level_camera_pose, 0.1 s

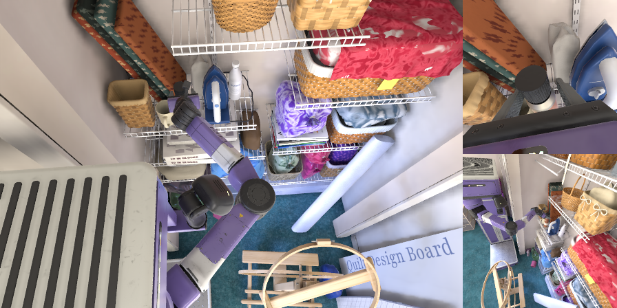R -189 907 714, -19 57 80, 98 5 20, 70. Camera 2153, 1 90 44, 100 -1 0
R453727428481557580598505520070

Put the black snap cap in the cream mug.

R452727428483557581598502520070
